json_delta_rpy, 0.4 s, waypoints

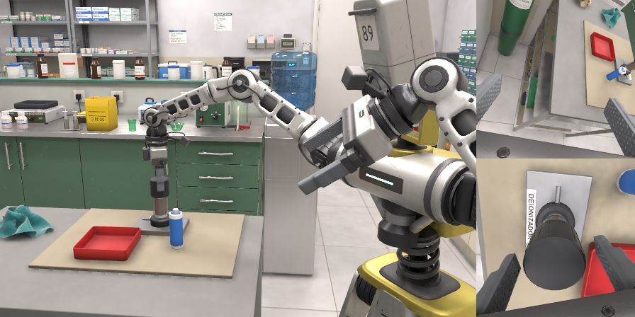R 377 -630 165, -1 0 -100, 27 96 0, 80. L 384 110 416, 49 -63 -60, -61 -74 28, 110. Base. Camera 796 627 603, -47 -84 -27, -88 48 0

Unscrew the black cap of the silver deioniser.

{"right": {"position": {"x": -0.1, "y": -0.3, "z": -21.9}, "rotation": {"roll": 0.0, "pitch": 0.0, "yaw": -4.8}}, "left": {"position": {"x": -0.3, "y": 0.9, "z": 0.7}}, "base": {"forward": -0.1, "left": 0.1, "turn_left": 0.0}}
